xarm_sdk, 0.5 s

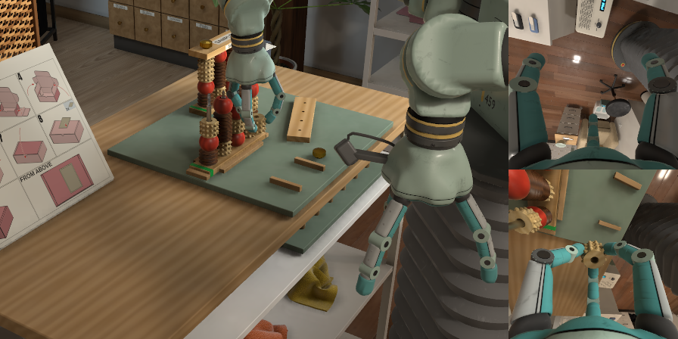R 432 -328 163, -13 -1 -99, -58 81 7, 33, tips 0 -24 145, 22 13 145, -21 12 145. L 390 358 309, 0 0 -100, 0 -100 0, 142, tips 0 82 147, 71 -41 147, -71 -41 147. Base. Camera 731 1064 826, -19 -86 -48, -98 19 3
right.set_servo_cartesian([432.4, -328.3, 162.7, 176.2, -6.4, -143.8])
right.set_gripper_position(197)
right.move_thumb(0.0, -23.8, 145.3)
right.move_index(21.8, 12.7, 145.1)
right.move_middle(-21.1, 12.1, 145.4)
left.set_servo_cartesian([389.9, 358.0, 309.3, 180.0, 0.1, 0.0])
left.set_gripper_position(850)
left.move_thumb(0.0, 82.0, 146.6)
left.move_index(71.1, -41.0, 146.5)
left.move_middle(-71.1, -41.0, 146.5)
base.move(0.0, 0.0, 0.0)

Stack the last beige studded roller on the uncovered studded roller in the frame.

right.set_servo_cartesian([503.1, -404.3, 226.7, 175.9, -6.4, -139.6])
right.set_gripper_position(106)
right.move_thumb(0.0, -8.2, 138.2)
right.move_index(1.7, 1.1, 134.8)
right.move_middle(-0.2, 0.2, 134.1)
left.set_servo_cartesian([389.9, 358.0, 309.5, 180.0, 0.1, 0.0])
base.move(0.2, -0.1, 0.0)
